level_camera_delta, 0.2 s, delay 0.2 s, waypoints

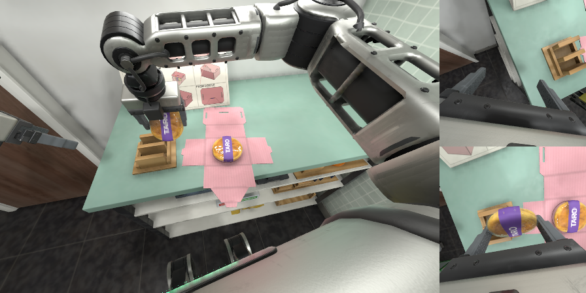R -150 270 312, -7 96 27, 99 2 17, 90. L -426 276 261, 18 89 42, 92 0 -39, 110. Base. Head -19 50. Camera 1195, 0 77 64, 100 0 0

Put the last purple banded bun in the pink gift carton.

R568513501465502495499 L500499500501500500500 B500500500
